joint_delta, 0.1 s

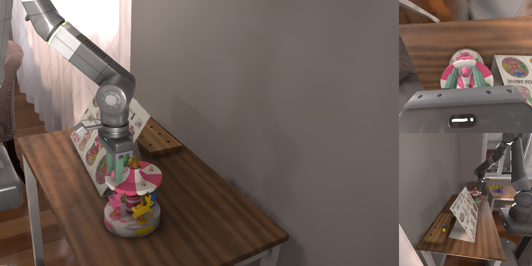R joints 39 32 94 0 54 -41, 369 -332 977, 0 0 -100, -3 100 0, 34. Torso joints 478. Base. Camera 10 -1172 1570, 53 72 -45, 83 -55 10

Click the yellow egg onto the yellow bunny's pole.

R500475483500542501500 B500500500
